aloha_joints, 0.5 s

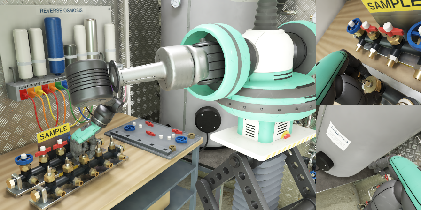R joints 66 118 -15 137 106 -94 58, 264 -355 486, -1 0 -100, 88 -48 -1, 96, tips 15 -12 123, 21 106 124, 4 106 125, -13 107 122, -28 104 102. L joints 76 78 -103 116 40 -86 125, 386 424 90, 0 1 -100, -26 -97 -1, 16, tips 16 -25 125, 15 -66 126, 7 -45 63, -10 -43 56, -22 -42 51. Torso joints 335. Base. Camera -505 753 597, 77 -56 -32, -58 -81 1
[1.333, 1.364, -1.802, 2.021, 0.705, -1.495, 2.184, 0.16, 0.016, -0.025, 0.125, 0.015, -0.066, 0.126, 0.007, -0.045, 0.063, -0.010, -0.043, 0.056, -0.022, -0.042, 0.051, 1.155, 2.054, -0.265, 2.390, 1.846, -1.644, 1.014, 1.00, 0.015, -0.012, 0.123, 0.021, 0.106, 0.124, 0.004, 0.106, 0.125, -0.013, 0.107, 0.122, -0.028, 0.104, 0.102, 0.335, 0.000, 0.000, 0.000]

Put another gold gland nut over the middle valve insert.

[1.319, 1.405, -1.814, 2.047, 0.636, -1.406, 2.094, 0.00, 0.017, -0.045, 0.119, 0.018, -0.047, 0.119, 0.007, -0.045, 0.062, -0.011, -0.042, 0.056, -0.021, -0.041, 0.052, 1.149, 2.052, -0.258, 2.389, 1.846, -1.646, 1.017, 1.00, 0.015, -0.012, 0.123, 0.021, 0.106, 0.124, 0.004, 0.106, 0.125, -0.013, 0.107, 0.122, -0.028, 0.104, 0.102, 0.335, 0.000, 0.000, 0.000]
